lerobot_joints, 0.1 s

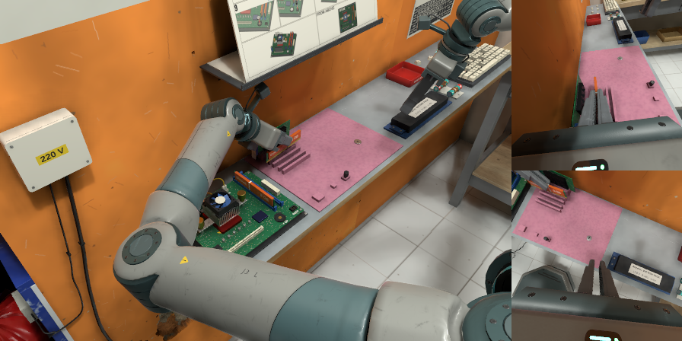R joints 110 76 -104 134 -97 75 44, 500 -360 980, 33 9 -94, 26 -97 0, 12. L joints 72 21 -75 85 -83 51 -34, 676 -109 916, 6 -76 -64, -100 -7 -1, 5. Torso joints 666. Base. Camera 122 486 1533, 56 -50 -66, -68 -73 -2
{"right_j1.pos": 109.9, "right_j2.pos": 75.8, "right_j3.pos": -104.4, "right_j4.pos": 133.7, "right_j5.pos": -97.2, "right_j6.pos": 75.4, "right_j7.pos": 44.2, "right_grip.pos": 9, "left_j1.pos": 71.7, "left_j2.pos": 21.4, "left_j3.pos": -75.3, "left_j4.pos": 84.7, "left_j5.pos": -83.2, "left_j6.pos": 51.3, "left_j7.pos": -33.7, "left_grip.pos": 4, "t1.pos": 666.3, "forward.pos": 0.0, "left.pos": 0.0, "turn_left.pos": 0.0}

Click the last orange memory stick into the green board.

{"right_j1.pos": 109.9, "right_j2.pos": 75.8, "right_j3.pos": -104.4, "right_j4.pos": 133.7, "right_j5.pos": -97.2, "right_j6.pos": 75.3, "right_j7.pos": 44.2, "right_grip.pos": 9, "left_j1.pos": 72.6, "left_j2.pos": 25.8, "left_j3.pos": -78.3, "left_j4.pos": 94.5, "left_j5.pos": -95.4, "left_j6.pos": 45.4, "left_j7.pos": -13.4, "left_grip.pos": 0, "t1.pos": 666.3, "forward.pos": 0.0, "left.pos": 0.0, "turn_left.pos": 0.0}
